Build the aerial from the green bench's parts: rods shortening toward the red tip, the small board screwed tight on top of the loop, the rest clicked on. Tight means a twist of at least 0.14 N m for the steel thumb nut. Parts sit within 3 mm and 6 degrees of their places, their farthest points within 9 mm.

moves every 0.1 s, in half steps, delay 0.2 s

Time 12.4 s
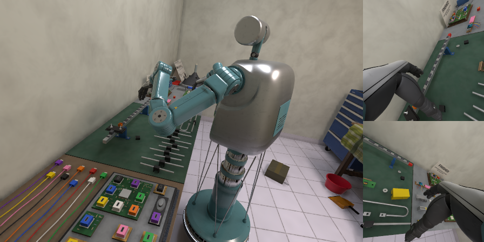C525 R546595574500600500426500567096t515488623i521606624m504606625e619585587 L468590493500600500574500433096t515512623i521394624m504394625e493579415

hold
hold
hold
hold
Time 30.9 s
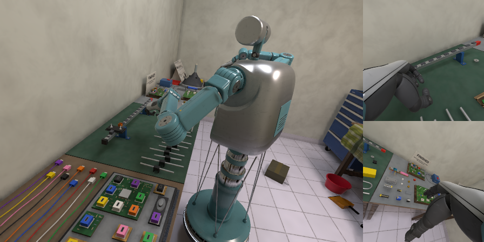C525 R594569618500600500426500567096t515488623i521606624m504606625e682521583 L480616504507592539598499483008t518469606i518436608m506457574e502588412

L570528590483502504500e520546630
L572528589482502505500e528536627
L572530589482502503500e535526624
L570530590482502503500e540516621
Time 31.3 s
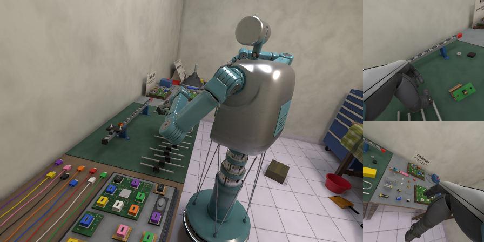C525 R594569618500600500426500567096t515488623i521606624m504606625e682521583 L492621520506596529598500482008t518470606i518436608m506457574e504597432

L570530590483502504500e544506616
L570530590483502504500e549498612
R500500500 L570528590483502504500e557488609
L569528586484502501500e553476604
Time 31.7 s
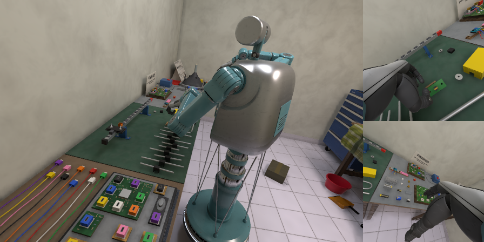C525 R594569618500600500426500567096t515488623i521606624m504606625e682521583 L509628541503599514598500480008t518470606i518436608m506457574e515600463

L566528581485502503500e537460599
L551528567490500502500e522454584
L529530541494500502500e511466554
L513528518497500500500e502482523
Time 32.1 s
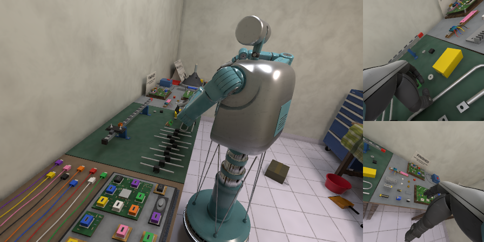C525 R594569618500600500426500567096t515488623i521606624m504606625e682521583 L523634558500600502598500479008t518470606i518436608m506457574e524593484

L505518504e497494507
hold
hold
hold
